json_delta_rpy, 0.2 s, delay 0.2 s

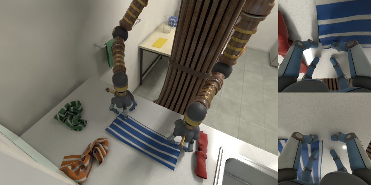R 578 -148 928, 0 0 -100, -80 61 0, 66, tips 0 -43 179, 42 0 179, 0 43 179, -43 0 178. L 530 238 928, 0 0 -100, 80 -60 0, 65, tips 0 42 178, 43 0 179, 0 -42 179, -43 0 179. Camera 936 250 1701, -53 -40 -75, -61 79 0

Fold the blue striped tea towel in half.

{"right": {"position": {"x": 2.3, "y": 1.9, "z": -0.1}, "grip": 0.27, "thumb": {"thumb_x": 0.0, "thumb_y": 2.8, "thumb_z": 0.0}, "index": {"index_x": -1.9, "index_y": 0.0, "index_z": 0.1}, "middle": {"middle_x": 0.2, "middle_y": -1.7, "middle_z": 0.0}, "ring": {"ring_x": 2.2, "ring_y": -0.1, "ring_z": -0.2}}, "left": {"position": {"x": 2.2, "y": -2.0, "z": -0.2}, "grip": 0.28, "thumb": {"thumb_x": 0.0, "thumb_y": -2.2, "thumb_z": -0.2}, "index": {"index_x": -2.9, "index_y": 0.0, "index_z": 0.1}, "middle": {"middle_x": 0.0, "middle_y": 1.9, "middle_z": 0.1}, "ring": {"ring_x": 2.0, "ring_y": 0.0, "ring_z": 0.0}}}
